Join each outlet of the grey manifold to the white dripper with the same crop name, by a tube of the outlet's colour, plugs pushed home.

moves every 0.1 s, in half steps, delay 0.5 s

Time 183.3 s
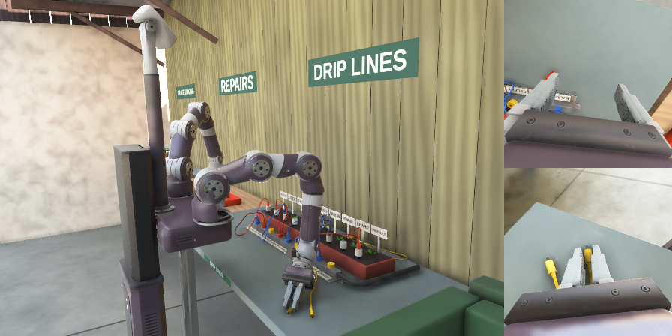C510 R526660516465560428410500544012e544556556 L454628706500600499454501589094e442511671

R492458498520504486500
R488440500524506482500
R483434506525508480500
R481436512526508478500
R485442519528508479500
R491450527530508480500
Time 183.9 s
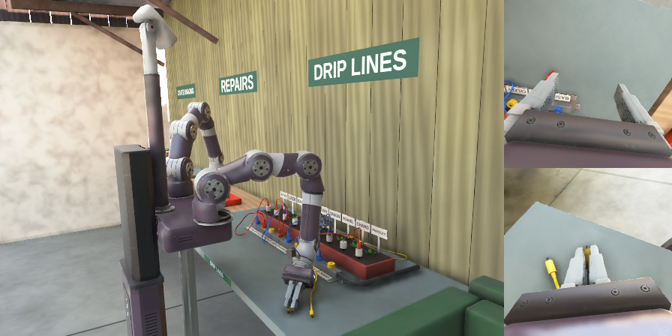C510 R525658516466563430410500544011e544553555 L455628706500600499454501589094e442511671

R497458533528508479500
R504466541528508479500
R515470550531508478500
R527476557531508478500
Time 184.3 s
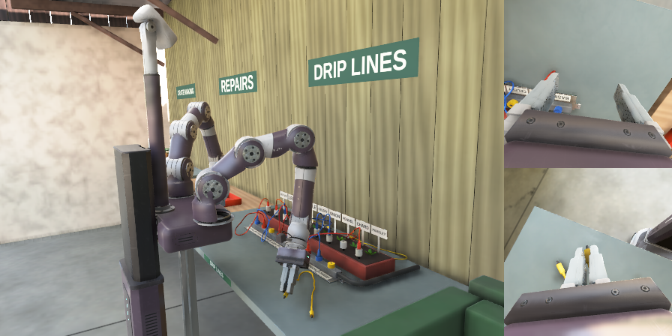C510 R522645517475580446413505549011e536530548 L454627706500600499454501589094e442511671

R538484563529508477500
R552490571529508477500
R560496576531508478500
R571502577531506478500
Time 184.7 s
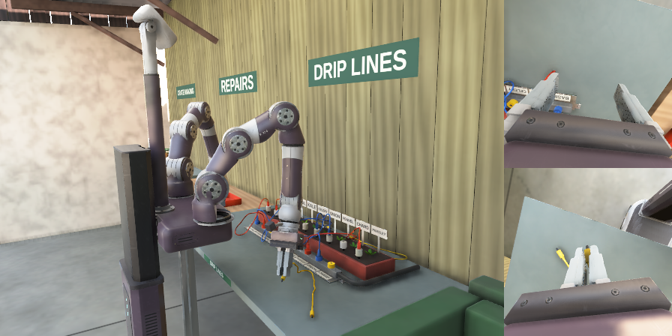C510 R522635525486593466417508555011e524513544 L454627706500600499454501589094e442511671

R579506580530506476500
R582512579530508476500
R583516577530508476500
R582520574530506476500
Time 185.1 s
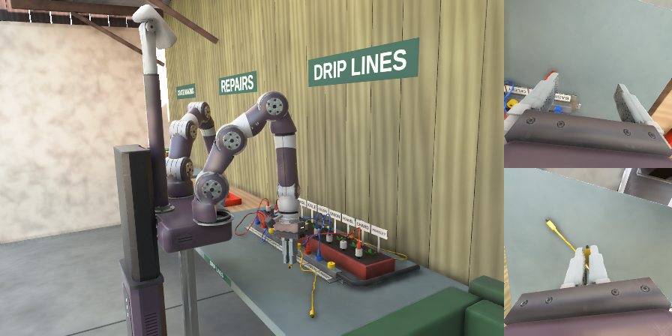C510 R530632540501599488422508562011e517506545 L454627706500600499454501589094e442511671

R579526568530506476500
R570534559532508477500
R559536545529508477500
R540532527524506479500
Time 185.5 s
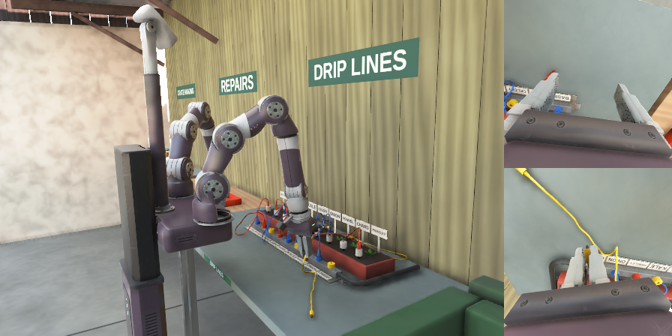C510 R546633557517598509427507568011e517510548 L455627706500600499454501589094e442511671

R521526512518504485500
R506514501509502492500
R501504498
hold
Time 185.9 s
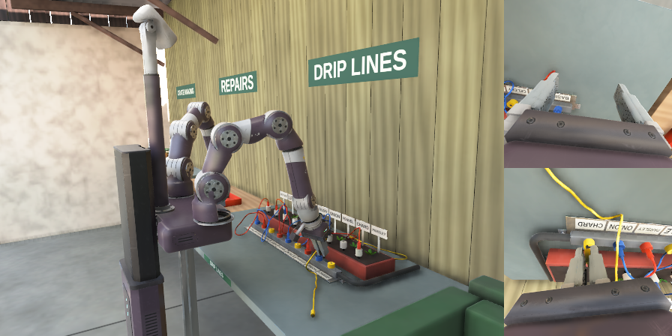C510 R563640573534590529431503573011e521523550 L455628706500600499454501589094e442511671

hold
hold
hold
R499500502
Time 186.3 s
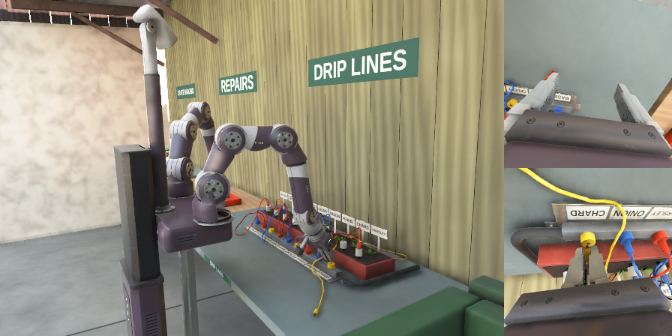C510 R569645577544581539434500575011e524532549 L455627706500600499454501589094e442511671

hold
hold
R498498499
hold
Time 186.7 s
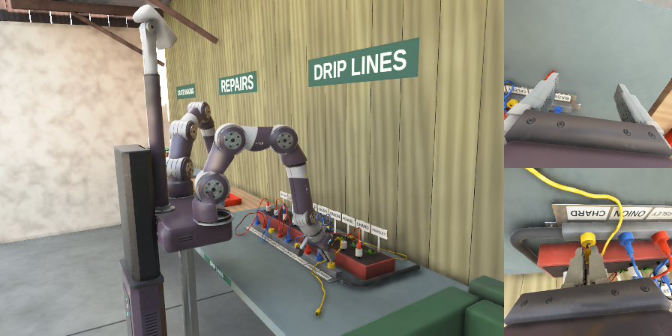C510 R569646577544581539434500575011e524533549 L454628706500600499454501589094e442511671

hold
R498500499505500499500
R497502501508500498500
R497504501
R498506499
R499508497
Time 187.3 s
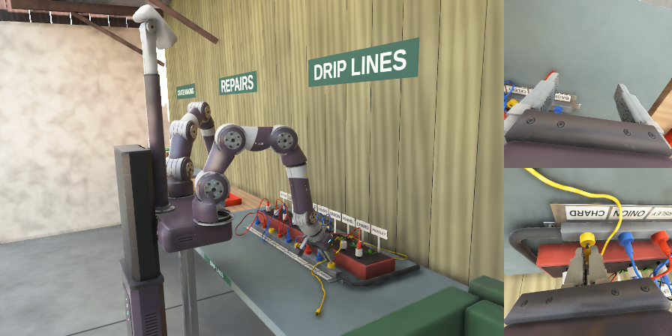C510 R569646577544581539434500575011e524533550 L454627706500600499454501589094e442511671

R498510499499500502500
R497510498
hold
R497506498
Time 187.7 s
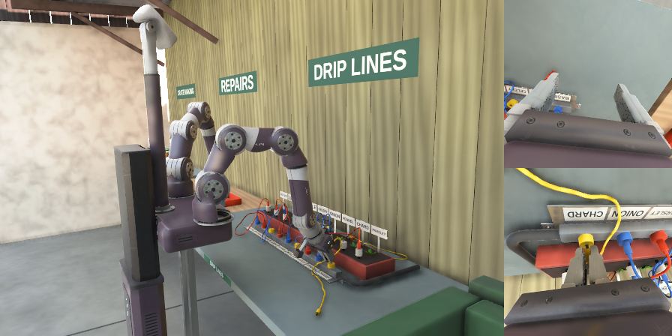C510 R568647577545579542434498575011e525534549 L455627706500600499454501589094e442511671

hold
hold
R497512498498500503500
R494520499
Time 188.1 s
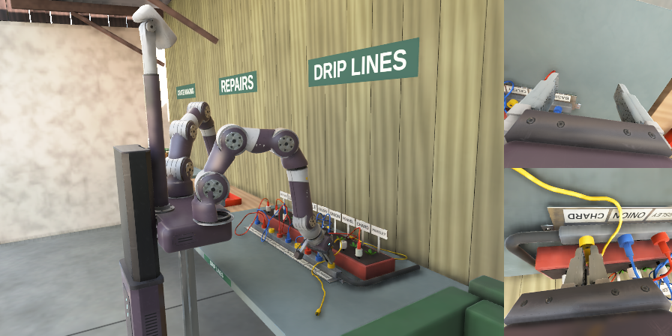C510 R569648577545579542434499575011e525536549 L454627706500600499454501589094e442511671

R494522499497500505500
R494520499
hold
hold
hold
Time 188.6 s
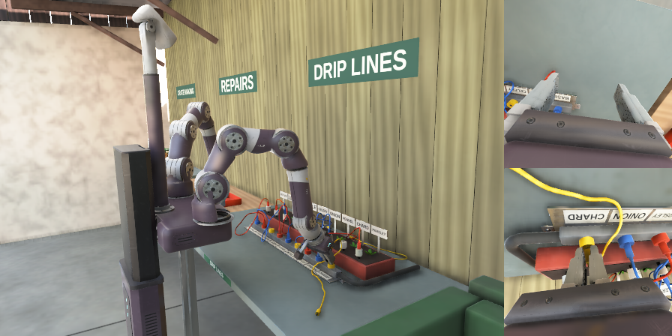C510 R569648577545579541434498575011e525536549 L454628706500600499454501589094e442511671

R495512497498500503500
R497502498501500503500
R499498497501500503500
R499496497500500500500
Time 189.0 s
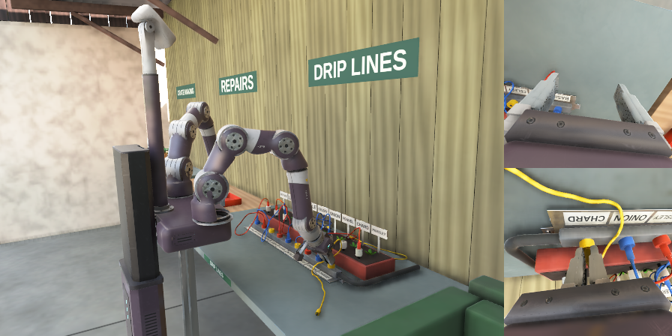C510 R569649577546579541434499575011e526537549 L454628706500600499454501589094e442511671

hold
R498500499500500500521
hold
R499498497
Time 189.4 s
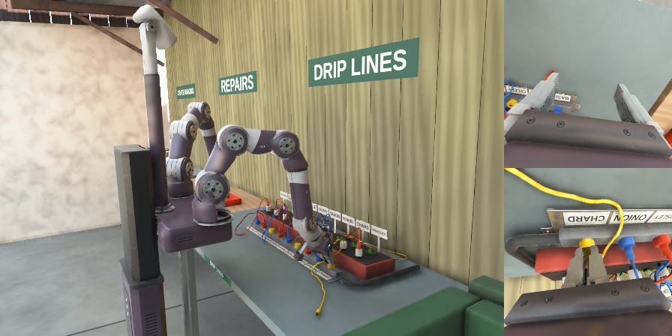C510 R569649577545579542434498575011e526537549 L455628706500600499454501589094e442511671

hold
hold
hold
R485474487496498502500
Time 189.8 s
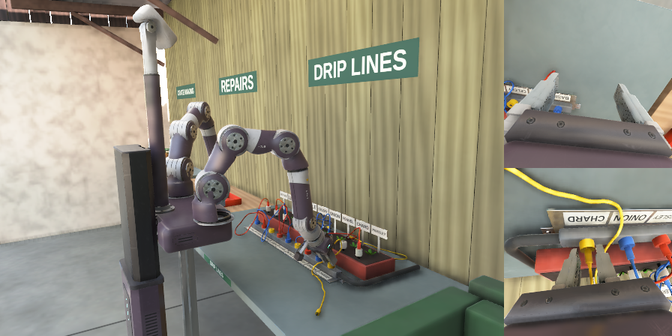C510 R568649578545579542434498575032e526537549 L454627706500600499454501589094e442511671

R470448471492494507500
R454438455488494509500
R440440443485494510500
R432448433484498512500
R429458427483500513500
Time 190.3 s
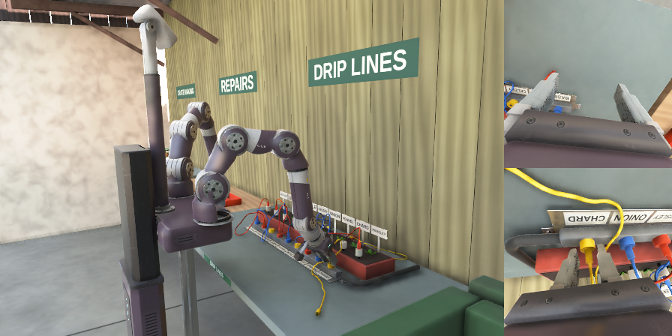C510 R569649577545579542434498575032e526537549 L454627706500600499454501589094e442511671

R427468422482502515500
R427476419481506517515
R426484416480508519500
R426490412482510520500
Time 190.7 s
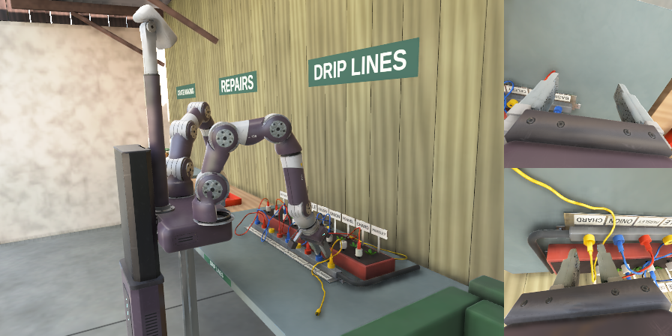C510 R559637568539585536431501572032e518521544 L454627706500600499454501589094e442511671

R430496409480510523500
R434504407476510526500
R442512407475508527500
R451516412476504530500
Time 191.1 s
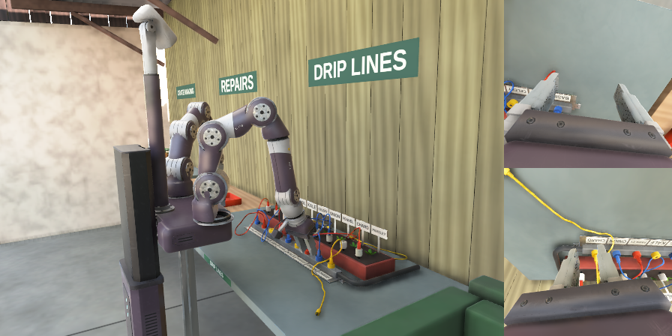C510 R544629552530592524432503574032e508509537 L454627706500600499454501589094e442511671

R465522420476498530500
R478526430476494530500
R487526442475490527500
R496526451476486526500
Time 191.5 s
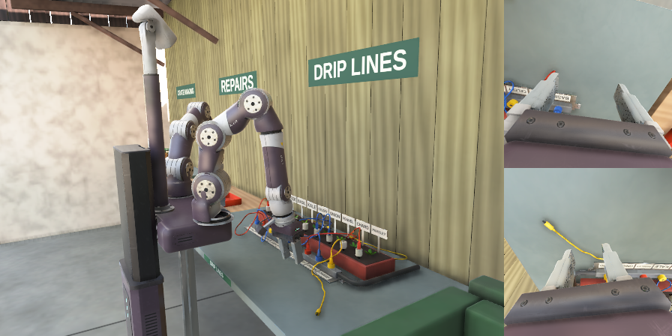C510 R529628532516598508437504578047e505504530 L454627706500600499454501589094e442511671

R502524460476484526500
R507526467476482526500
R511526472475480523500
R514526476475480520500
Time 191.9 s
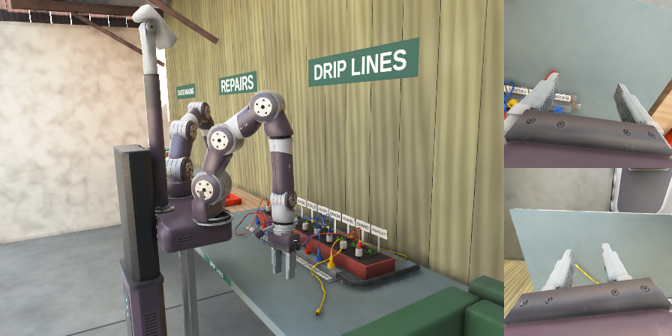C510 R521633515495599491436503577047e515507523 L454627706500600499454501589094e442511671

R515526481475480520500
R515526486476480518500
R514526487476478518500
R512526491474478517500
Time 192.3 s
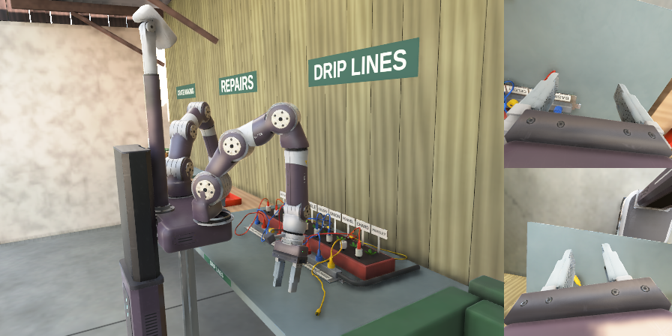C510 R521639506478594473427502568047e526517523 L454627706500600499454501589094e442511671

R510524494472480516500
R509524496473482515500
R506520497480484511500
R503514499484488507500
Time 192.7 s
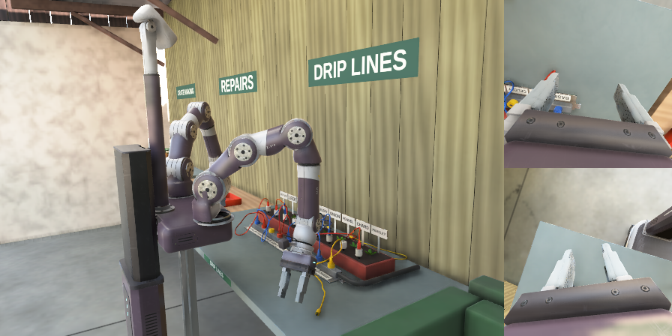C510 R525645502470583453417502556047e535529530 L455627706500600499454501589094e442511671

R500506500491494504500
hold
hold
B501500500
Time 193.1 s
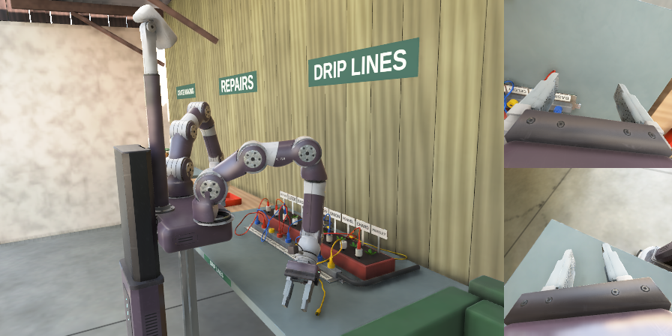C510 R528651501468567433410500543047e542544539 L455627706500600499454501589094e442511671

B510501500
B524502500
B536502500
B539502500
